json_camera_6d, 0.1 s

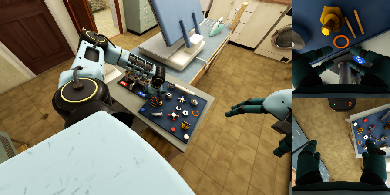R 301 82 314, 0 60 80, -59 -65 48, 112, tips 19 -66 131, 19 66 131, -19 66 131, -19 -66 131. L 47 -15 761, -7 43 90, -93 29 -21, 34, tips 19 25 110, 19 -25 110, -19 -25 110, -19 26 110. Base. Head 54 53. Camera 634, 0 -59 -80
{"right": {"position": [0.301, 0.082, 0.314], "rotation": [-0.808, 0.473, -0.350, -0.589, -0.649, 0.482], "gripper": 0.112, "thumb": [0.019, -0.066, 0.131], "index": [0.019, 0.066, 0.131], "middle": [-0.019, 0.066, 0.131], "ring": [-0.019, -0.066, 0.131]}, "left": {"position": [0.047, -0.015, 0.761], "rotation": [0.348, 0.857, -0.379, -0.935, 0.288, -0.209], "gripper": 0.034, "thumb": [0.019, 0.025, 0.110], "index": [0.019, -0.025, 0.110], "middle": [-0.019, -0.025, 0.110], "ring": [-0.019, 0.026, 0.110]}, "base": [0.000, 0.000, 0.000], "head": [0.942, 0.933]}

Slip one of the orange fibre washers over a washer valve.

{"right": {"position": [0.301, 0.082, 0.314], "rotation": [-0.808, 0.473, -0.350, -0.589, -0.649, 0.481], "gripper": 0.112, "thumb": [0.019, -0.066, 0.131], "index": [0.019, 0.066, 0.131], "middle": [-0.019, 0.066, 0.131], "ring": [-0.019, -0.066, 0.131]}, "left": {"position": [0.047, -0.009, 0.769], "rotation": [0.349, 0.857, -0.379, -0.934, 0.288, -0.209], "gripper": 0.034, "thumb": [0.019, 0.025, 0.110], "index": [0.019, -0.026, 0.110], "middle": [-0.019, -0.026, 0.110], "ring": [-0.019, 0.026, 0.109]}, "base": [0.000, 0.000, 0.000], "head": [0.941, 0.933]}
